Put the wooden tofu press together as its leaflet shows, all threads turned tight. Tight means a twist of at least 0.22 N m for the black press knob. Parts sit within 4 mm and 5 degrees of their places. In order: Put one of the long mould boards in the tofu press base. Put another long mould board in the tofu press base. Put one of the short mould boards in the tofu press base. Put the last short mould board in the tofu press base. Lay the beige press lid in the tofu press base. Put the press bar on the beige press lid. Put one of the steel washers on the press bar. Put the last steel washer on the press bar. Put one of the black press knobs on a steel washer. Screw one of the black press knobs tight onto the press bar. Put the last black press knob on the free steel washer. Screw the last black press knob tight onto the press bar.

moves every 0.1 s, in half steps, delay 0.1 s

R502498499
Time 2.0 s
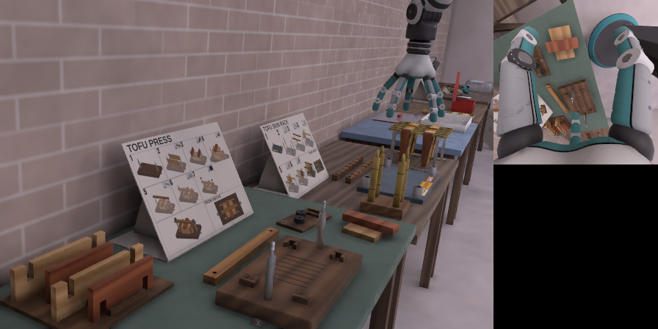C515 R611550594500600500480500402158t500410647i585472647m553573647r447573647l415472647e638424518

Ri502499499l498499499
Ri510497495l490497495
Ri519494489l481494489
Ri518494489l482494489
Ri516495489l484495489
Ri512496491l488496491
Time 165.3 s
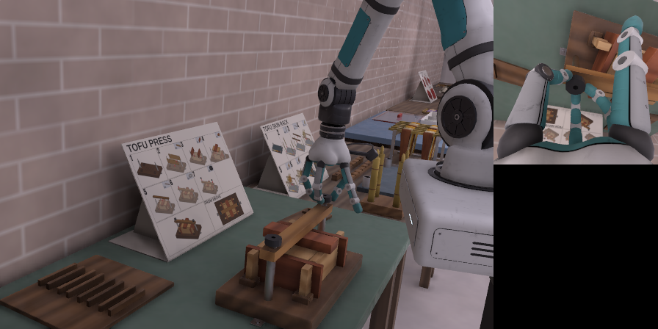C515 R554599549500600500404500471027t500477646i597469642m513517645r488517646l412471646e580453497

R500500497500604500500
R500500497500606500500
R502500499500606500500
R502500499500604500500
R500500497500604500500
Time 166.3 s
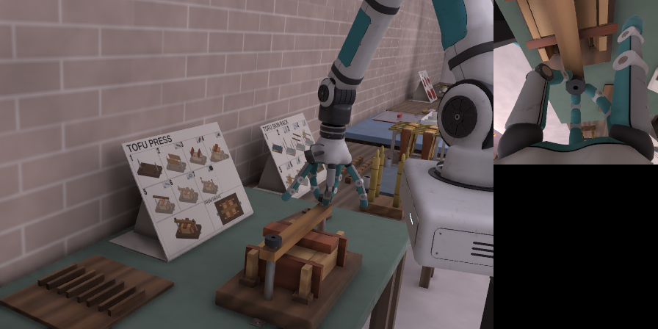C515 R554599549500600500521500598028t500478646i597468642m512518646r487518646l411471645e580453497

R500500497500606500500
R500500497500606500500
R500500497500604500500
R500500497500604500500
R500500500500606500500
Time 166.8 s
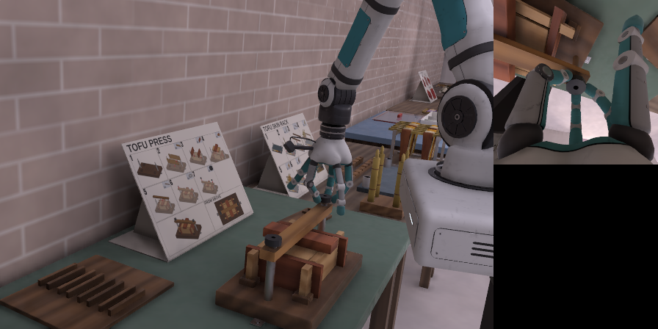C515 R554599549500600500589500545028t500478646i597468642m513518646r488518646l411471645e580453497

R500500500501606502500
R502500499501604502500
R502500499500604500500t501507497m497493497r502494498
R500500500500604500500t500502499i501500500m499498499r501499499
R500500500500594500500t500500499m500501500r500501500
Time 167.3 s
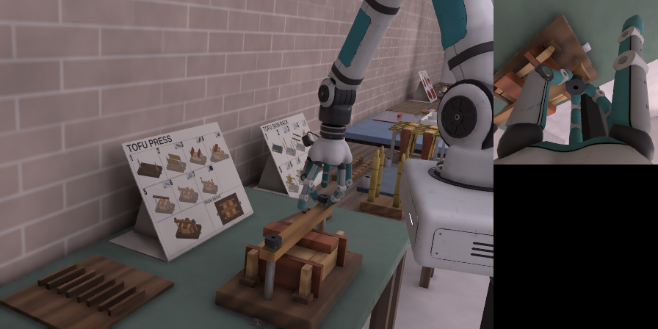C515 R554599549500600500586500450028t500477646i597468642m513518646r488517646l411471645e580453497

R500500500500556500500t500499500m500501500
R502500499500510500500m500501500r499501500
R502500499500454500500t500499500i499500501m501501500
R502498499500414500500i501499499m501502500r498502500l497499499
R500498500500398500500
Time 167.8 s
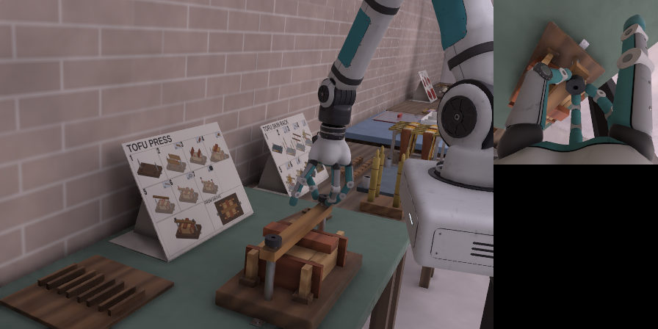C515 R554599549500600500586500449032t500475646i597468642m514520646r487519646l411471645e580453497

R500498500500396500500i505498497m501501500l493498496
R502498499500394500500t500499500i510497493r499501500l488496493
R502498499500394500500t500499501i511497492m501501501r499501501l484495490
R502498499500396500500i508498493r499501501l486495490
R500498500500396500500t500499501i506498495r499501501l490497492
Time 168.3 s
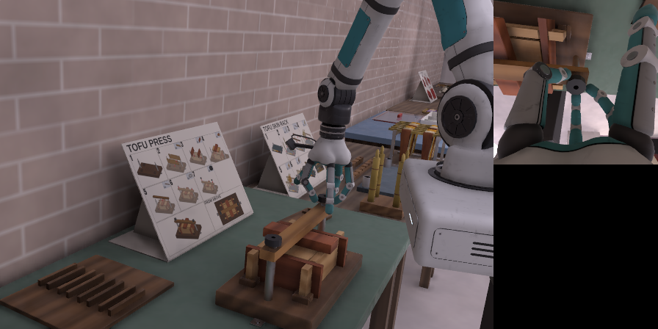C515 R554599549500600500590500544036t500474647i608465634m516521647r485522646l394466635e580453497

R500498500500396500500l494498495
R502500499500396500500l496499497
R502500499500396500500i504499496l498499498
R502498499500396500500
R502498499500394500500
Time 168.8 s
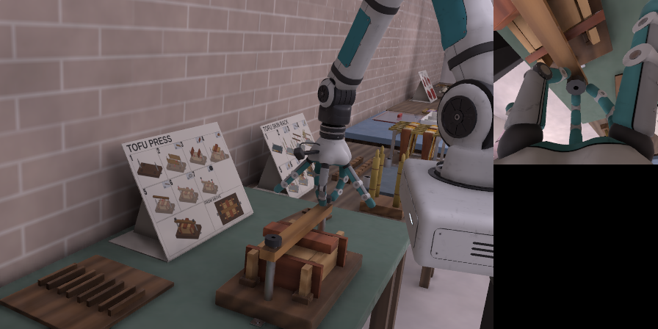C515 R554599549500600500523500597037t500473647i610464631m516522647r485522647l388464630e580453497

R502498499500394500500i504499496l497499497
R502498499500396500500i504499496l496499496
R500498500500396500500l496499496
R500500500500396500500
R502500499500396500500i504498496l497499498
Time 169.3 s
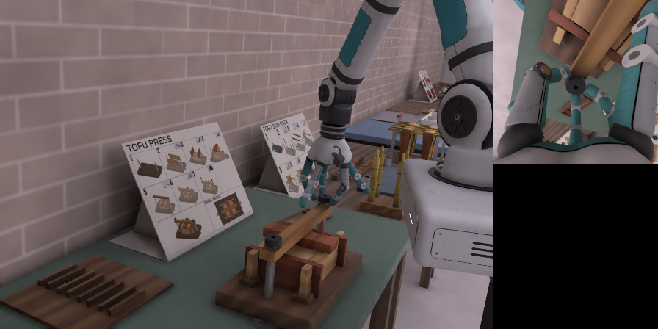C515 R554599549500600500424500565037t500473647i610465632m516522647r485522647l390464632e580453497

R502498499500396500500
R502498499500396500500i503499497l497499497
R500498500502394499500i501500499
R500498497502394499500
R500498497500396500500
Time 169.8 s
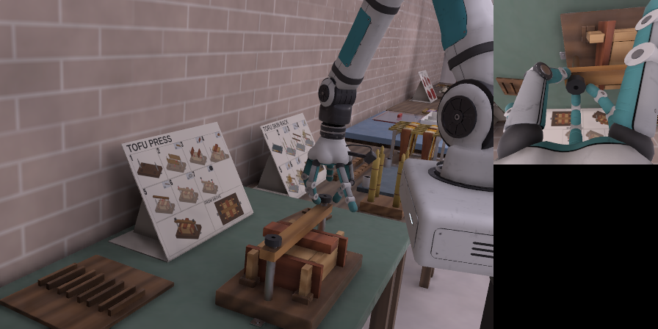C515 R554599549500600500402500481037t500473647i612464630m516522647r485522647l387463629e580453497

R502498499500396500500
R502498499500396500500i502499498l501500501
R500498500500396500500
R500498500500396500500t500502500i501499499m499499500r500499500
R502500499500396500500t500505500m497496500r502496500
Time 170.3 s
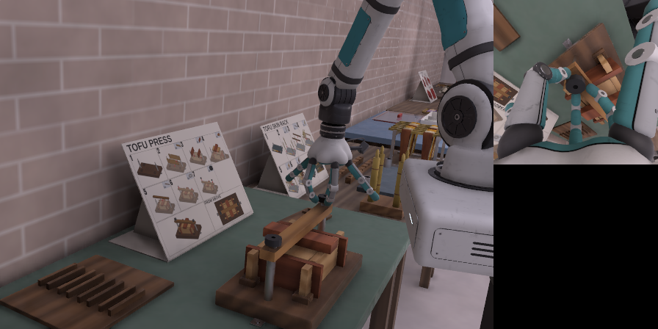C515 R554599549500600500471500404037t500474647i613463629m516522647r485522647l387463629e580453497

R502500499500396500500t500506500r503496500
R502498499500426500500t500502500m497496500r503496500
R502498499501470502500t500503498m499498498r501499499
Rt500507495i497501502m496494496r503496496l502501502
R502498499500500500500t500512493i494502505m494492494r505493494l506502505
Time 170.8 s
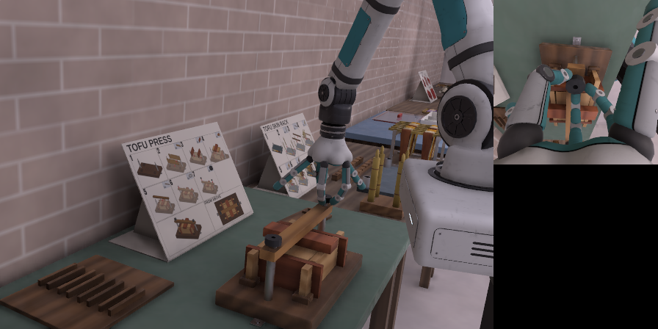C515 R554599549500600500524500403029t500477647i613463629m513519647r486518647l387463629e580453497

Rt500512494i494502505m494492495r506493495l506502505
R500496497500502500500i494502505l506502505
R500496497500532500500i494502505m495492496l506502505
R502496499500574500500i494502505l506502505
R502496499500598500500i494502504l506502504
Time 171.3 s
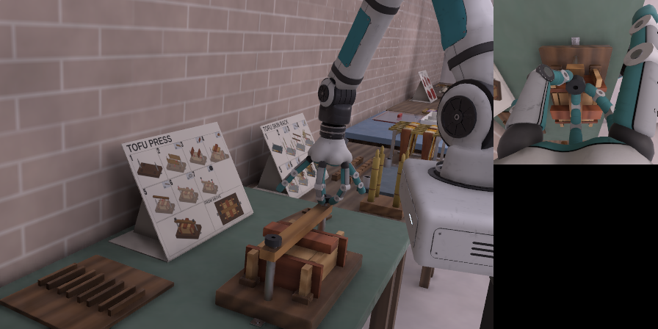C515 R554599549500600500507500400027t500479646i604466637m513517646r488518645l396466636e580453497

R502496499500604500500i494502504m494492495l506502504
R500496497500606500500i495502504l505502503
R500496497500606500500i494502504m493492495l506502504
R502496499500604500500i496502502
R502496499500604500500i500500499l504502502
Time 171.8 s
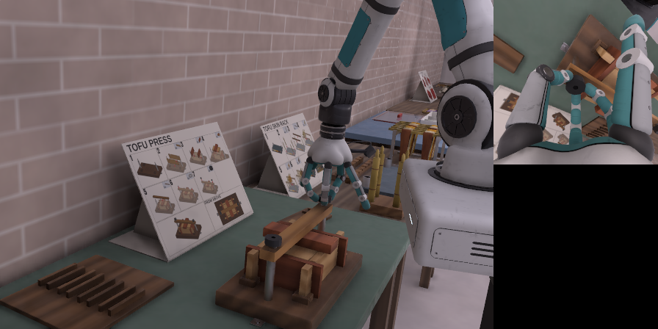C515 R554599549500600500415500447027t500479646i594469643m513518646r487518645l405469643e580453497

R502496499500606500500i500500499l502501501
R502496499500606500500i497501501
R502496499500604500500i494502503l502501501
R502496499500604500500
R502496499500604500500
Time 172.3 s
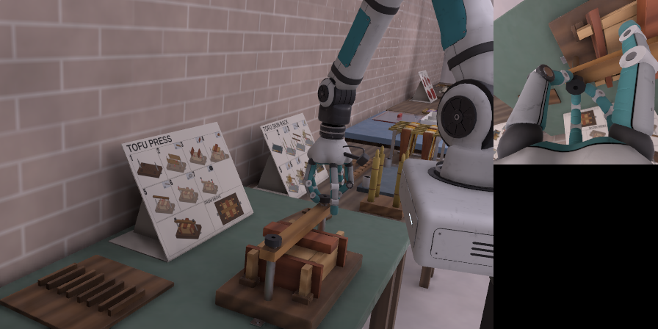C515 R554599549500600500406500533027t500479646i591470644m513518646r487518645l407470644e580453497

R502498499500604500500
R502498499500606500500l502500501
R502496499501606502500
R502496499501604502500
R502496499500604500500
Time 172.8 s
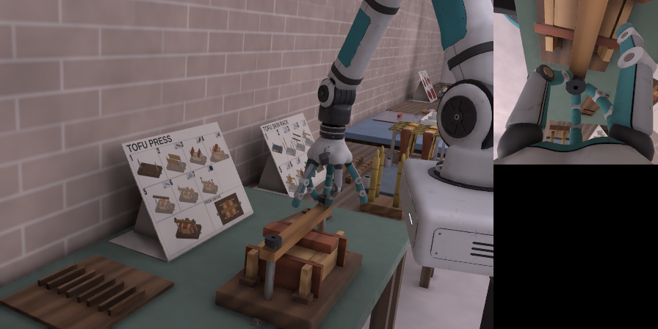C515 R554599549500600500486500599027t500479646i590471645m513518646r488518645l410471645e580453497

R502496499500606500500
R502496499500606500500
R502496499500604500500
R502498499500604500500
R502496499500604500500
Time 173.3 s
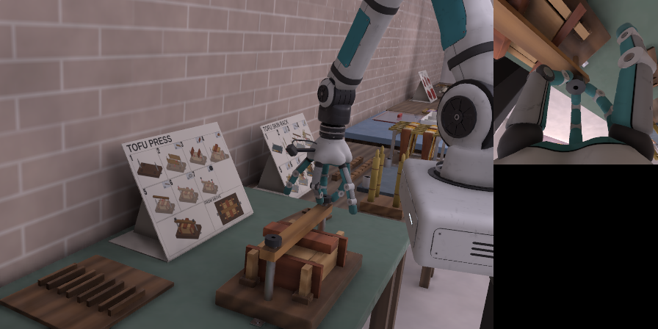C515 R554599549500600500575500566027t500479646i589471645m513518646r488518645l410471645e580453497

R502496499501606502500
R502498499501606502500
R502496499500604500500
R502496499500604500500
R502498499500604500500t500506497m496496497r502496498
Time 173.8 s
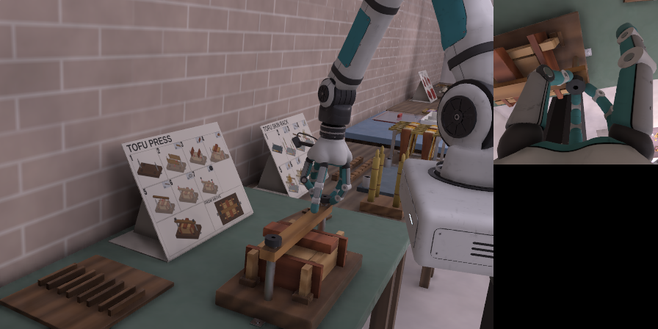C515 R554599549500600500599500483027t500479646i589471645m513518646r487518645l410471645e580453497

R502496499500606500500t500501500m500499500r500499500
R500496497500590500500t500499500m500501500r500501500
R500498497500548500500m500501500r500501500
R502498499500496500500t500499499m500501499
R502498499500444500500r499501499
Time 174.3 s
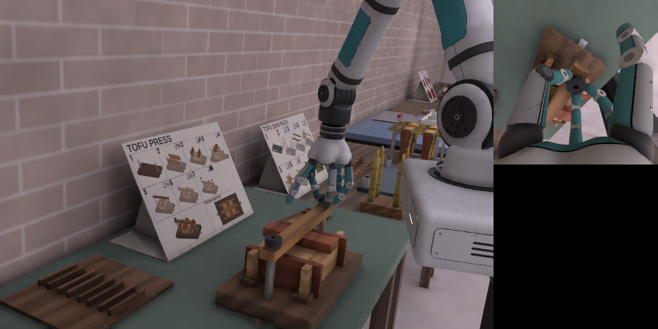C515 R554599549500600500567500426031t500477646i589471645m514519646r487519646l410471645e580453497

R502498499500410500500t500499500m501501500r499501500
R502500499500396500500t500499500m501501500r499501500
R502500499500394500500
R502498499500396500500
R502498499500396500500t500499500i505498497m500501500l495498497
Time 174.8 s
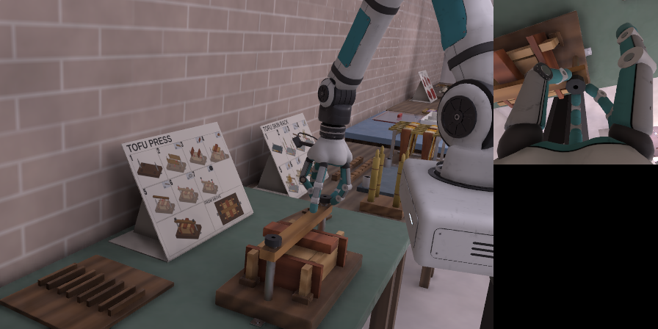C515 R554599549500600500600500510033t500476646i589471645m515520646r486520645l410471645e580453497

R502498499500396500500i513496492r499501501l487496492
R502498499500396500500t500498501i516495490m501501501l484495489
R500498500500394500500i515495490
R500500500500394500500i511496492l490497492
R502500499500396500500i507498494m500501500r499501500
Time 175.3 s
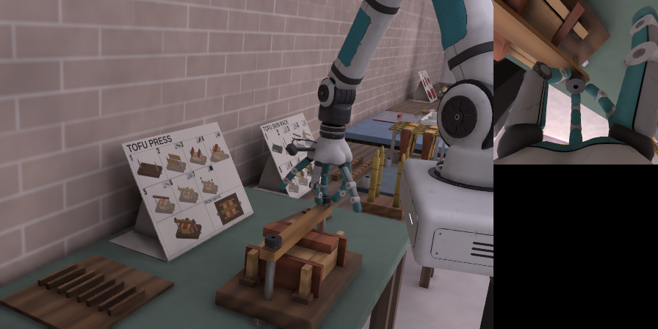C515 R554599549500600500555500584036t500474647i606466635m516521647r485521646l395466635e580453497

R502498499500396500500i505499496
R502498499500396500500i503499497l497499498
R502498499500396500500
R502500499500396500500l498499498
R499500498500396500500l498499498
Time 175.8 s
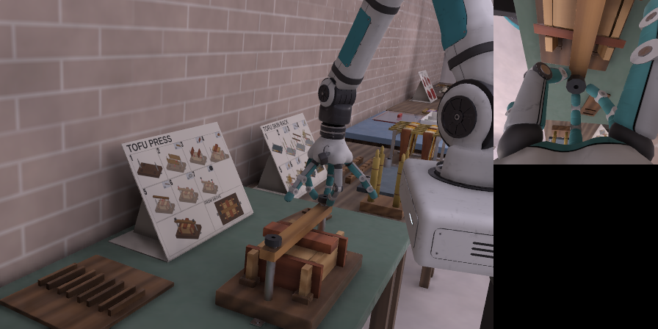C515 R554599549500600500460500592037t500473647i612463630m516522646r484522646l389464631e580453497

R499498498500394500500i501500500
R502498499500394500500
R502498499500396500500
R502500499500396500500
R502498499500396500500
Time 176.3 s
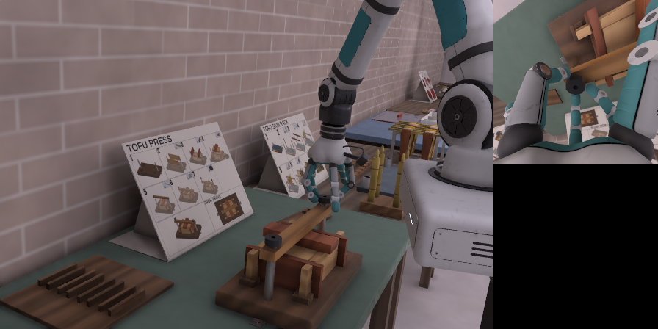C515 R554599549500600500400500507037t500473647i613463629m516522646r484522646l387463629e580453497

R502498499502396499500
R500498500502396499500
R500500500500396500500
R502500499500396500500
R502498499500396500500
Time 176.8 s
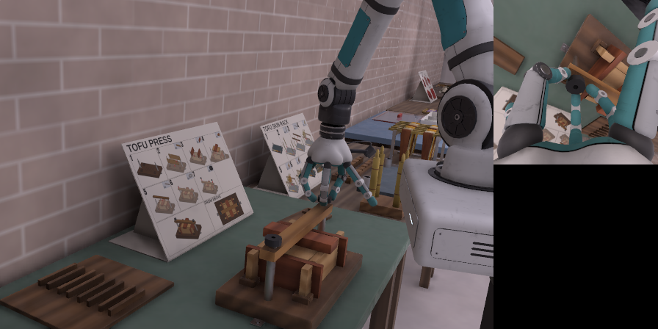C515 R554599549500600500432500427037t500473647i613463629m516522646r484522646l387463629e580453497

R502498499500394500500t500502500m499499500r500499500
R502498499500394500500t500505500m498496500r502497500
R502498499500400500500t500505500
R500498500500436500500t500504500m497496500r503497500
R502500499500476500500t500501499m499499500r501499500
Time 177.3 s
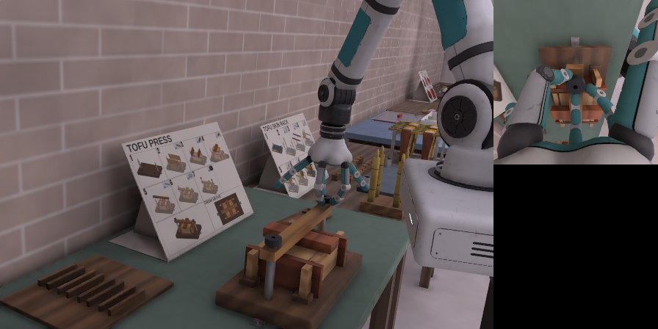C515 R554599549500600500522500402030t500477647i613463629m514519647r486520647l387463629e580453497

R500500497t500505497i499500501m498497498r502497498l501501502
Rt500510495i496501504m496494496r505494496l504501504
Rt500514493i494502505m494492495r507492495l506502505
Ri493502506l506502505
R502498499501520502500i494502505l506502505
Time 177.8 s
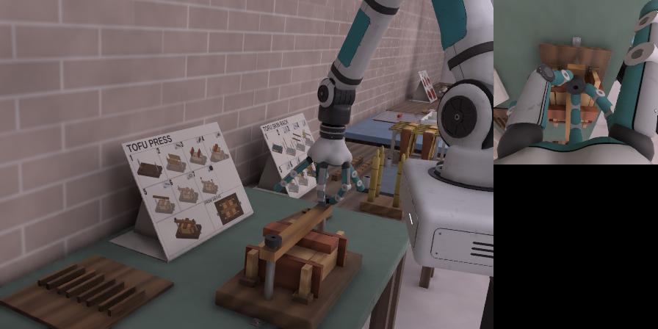C515 R554599549500600500524500403027t500479646i607465634m513517646r487519646l393465634e580453497

R502498499501562502500t500512494i494502505r506492496l506502505
R500498497500594500500i494502505l506502505
R500498497500604500500i494502504m493493495l506502504
R502498499500604500500i497501502l506502504
R502498499500604500500
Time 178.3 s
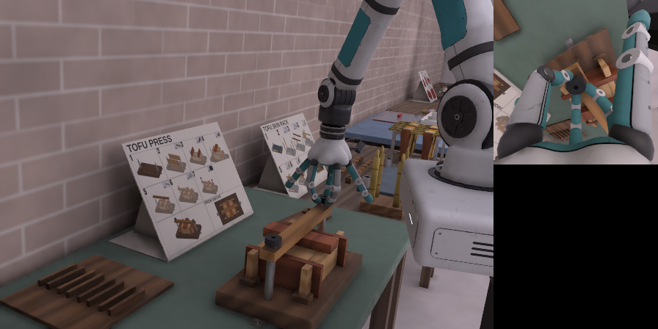C515 R554599549500600500447500415027t500479646i598468641m513517646r487519646l401468640e580453497

R500498497500604500500l505502503
R500498497500606500500
R500498497500606500500
R500498497500604500500r505491495l503501502
R502498499500604500500
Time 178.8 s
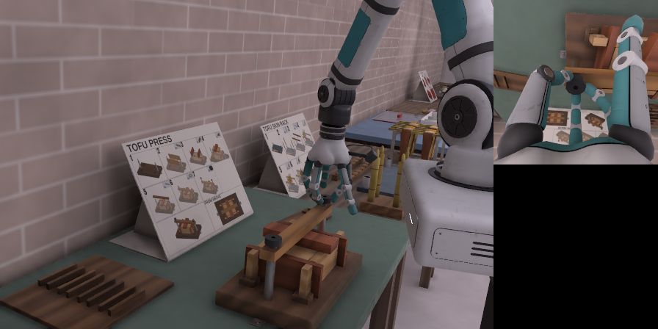C515 R554599549500600500400500498027t500479646i597468642m513517645r487519646l406470643e580453497

R502498499500606500500
R502498499501606502500
R500498500501604502500
R500498500498604501500l499500499
R502498499498604501500
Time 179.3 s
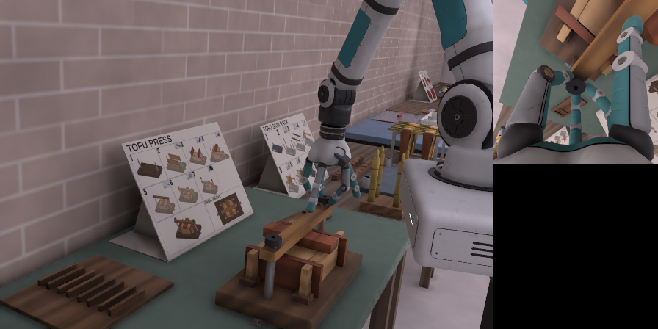C515 R554599549500600500444500583027t500479646i597468642m513517645r487518646l408470644e580453497

R502498499500606500500
R502498499500606500500m492494496l502500501
R502498499500604500500
R502498499500604500500
R502498499500604500500
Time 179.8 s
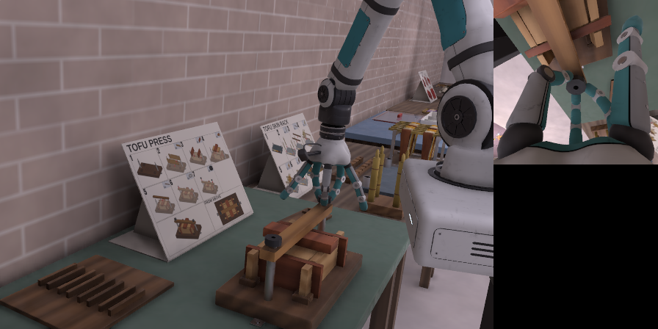C515 R554599549500600500529500596027t500479646i597469642m513518646r487519646l409470644e580453497

R502498499500606500500
R502498499500606500500
R502498499500604500500
R502498499500604500500
R502498499500604500500
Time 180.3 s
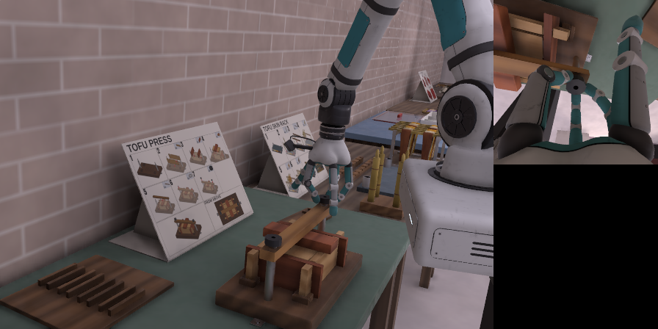C515 R554599549500600500596500528027t500479646i597469642m513517646r487519646l409470645e580453497

R502498499502606499500
R500498497502606499500t500508496i502499499m494496497r504494497
R500498497500604500500t500502499i501500500m499499499r501498499
R502498499501598502500t500499500m501500500r499500500
R502498499500562500500m500501500r499500500
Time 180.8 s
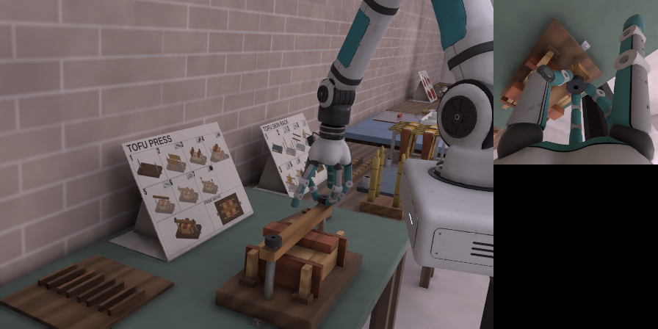C515 R554599549500600500576500436028t500479646i598468642m514518646r487519646l409470645e580453497

R500498497500514500500t500499500m500501500r499501500
R500498497500458500500m500501500
R502498499500416500500t500497500i503499498m501503500r499502500l497499499
R502500499500398500500
R502500499500396500500t500497499m501501500
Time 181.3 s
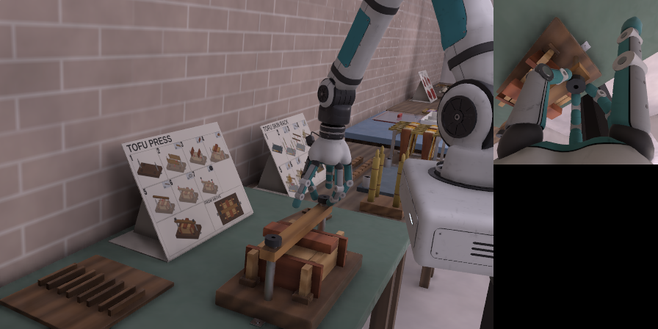C515 R554599549500600500590500456033t500475647i596469643m515520646r486520646l407470644e580453497

R502498499500396500500i507498495l494498496
R502498499500394500500t500499500i506498496m500501500r499500500l493498495
R502498499500394500500i510496492l487496490
R500498500500396500500i507497495r499501501l487496490
R500498500500396500500i505498496l489496491
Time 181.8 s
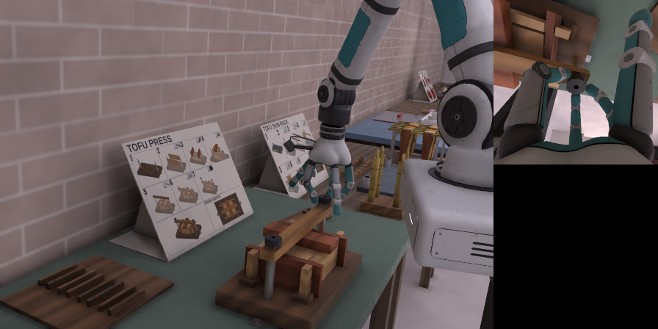C515 R554599549500600500581500559037t500473646i605466636m515522646r485521646l395466636e580453497

R502500499500396500500i506498495l493498494
R502500499500396500500l496499496
R502498499500396500500
R502498499500394500500i503499497
R502498499500394500500
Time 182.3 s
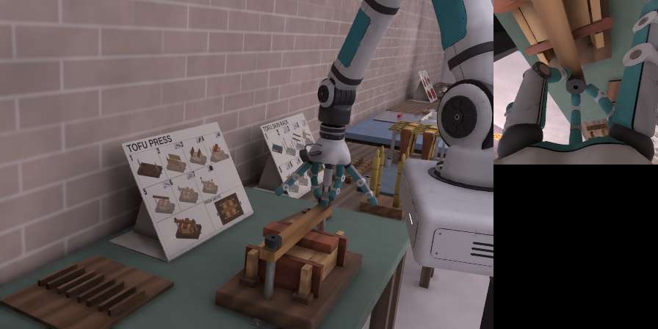C515 R554599549500600500505500600037t500473646i610464631m515522646r484522647l388464629e580453497

R500500500500396500500i502500498
R500500500500396500500i503499497
R502498499500396500500
R502498499500396500500
R500498497500396500500
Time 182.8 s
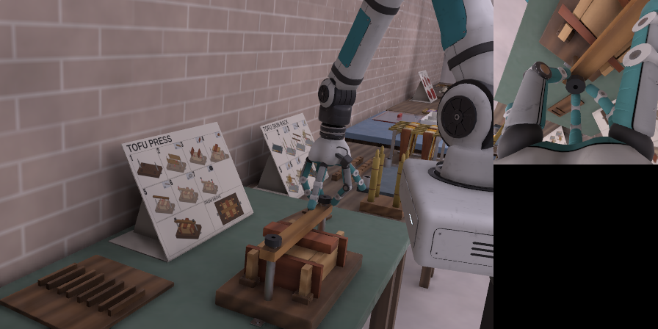C515 R554599549500600500419500559037t500473646i611464631m515522646r484522647l388464629e580453497

R500500497500396500500
R502498499502394499500
R500498500502394499500
R500498500500396500500
R502500499500396500500
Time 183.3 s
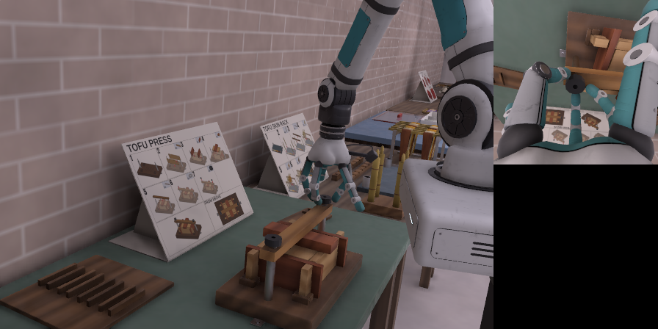C515 R554599549500600500407500464037t500473646i611464630m515522646r484522647l388464629e580453497

R502500499500396500500
R502498499500396500500
R502498499500396500500i501500499r501499499
R502498499500396500500t500503500m498497500r503496499
R500498500500396500500t500504501r503495500
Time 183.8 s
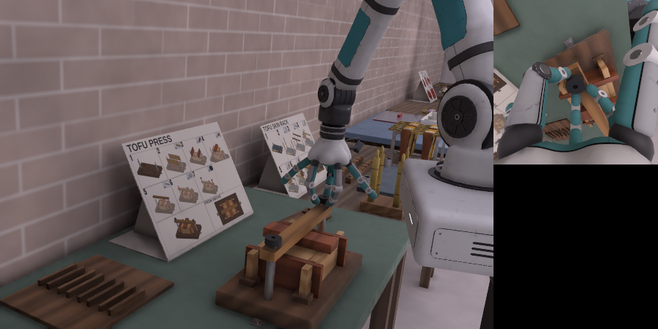C515 R554599549500600500488500401036t500474646i611464631m515521646r485521646l388464629e580453497

R500498500501422502500t500504500m498497500
R502500499501466502500t500504500m498496500r502497500
R502500499500492500500t500504498m498497499r503497498l501500501
Rt500509495i499500501m496494496r506494495l503501503
R502500499500502500500t500512493i495502504m495492495r507492494l505501504
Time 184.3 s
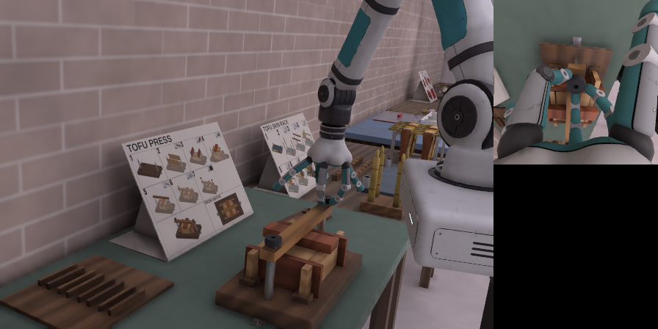C515 R554599549500600500524500403029t500477647i610464632m513518646r486518647l388464630e580453497

R502498499500528500500t500508495i493502506m497495497r505495496l506502505
R502498499500570500500t500507496i493502505l506502505
R502498499500598500500i494502505l506502505
R502498499500604500500t500509496i495502504m496495497r504493497l506502504
R502498499500604500500t500511495i495502504m494494496r505492496l506502504
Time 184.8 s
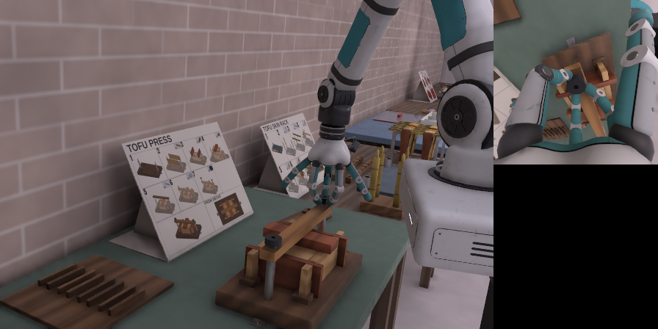C515 R554600549500600500470500405028t500477646i602467639m513518646r487518646l396466636e580453497

R502498499500604500500i498501501r505491496l506502504
R502496499500606500500r505491495l506502504
R500498497500606500500l506502504
R500498497500604500500l507502504
R500496497500604500500l507502503
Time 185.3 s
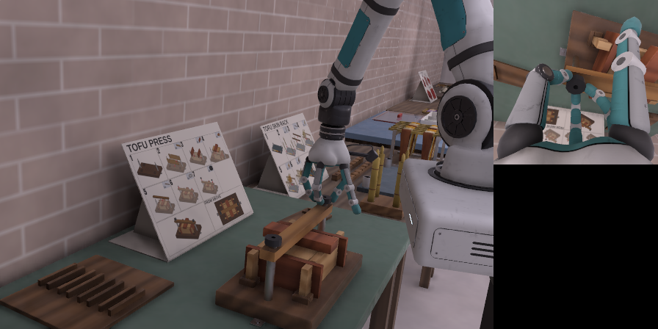C515 R554600549500600500402500482028t500477646i595469643m513517645r487518646l405469642e580453497

R500498497500606500500
R500498497500606500500
R500496497500604500500
R500498497500604500500
R500498497500604500500
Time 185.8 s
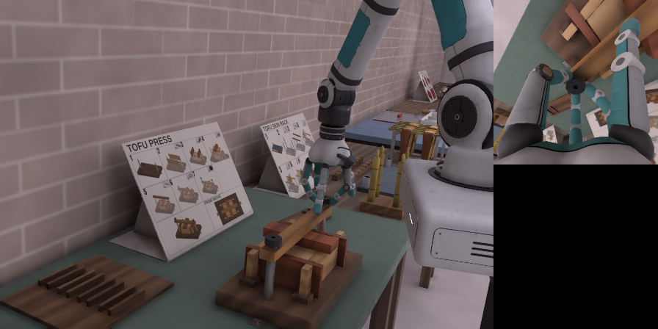C515 R554600549500600500431500573028t500478646i595470643m512518645r487518646l411471644e580453497

R500496497500606500500
R500498497501606502500
R500498497501604502500
R502496499500604500500
R502498499498606501500
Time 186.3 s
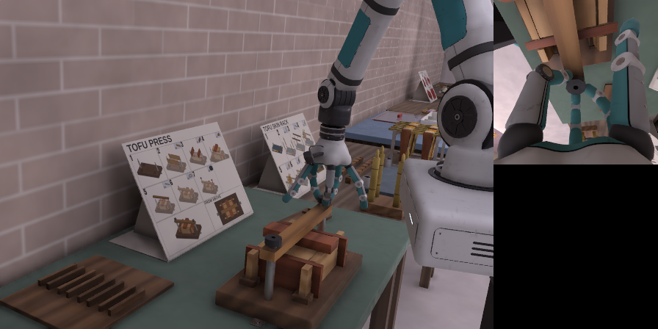C515 R554600549500600500523500597028t500478646i595470643m513518645r487518646l411471644e580453497

R499498498500606500500
R499496498500604500500
R499498498501604502500
R502498499501606502500
R502496499500606500500
